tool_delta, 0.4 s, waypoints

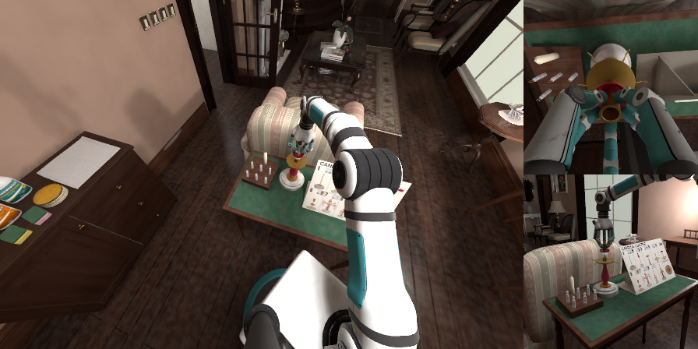R 189 653 586, 0 100 0, 22 0 -98, 26, tips 0 -21 146, 20 -6 147, 13 17 147, -12 17 147, -20 -7 147. Base. Camera 1705, 0 83 55, 100 0 0

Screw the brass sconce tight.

R500500500500500500507t500497499i503499499m502503500r499502499l496499499 B500500500
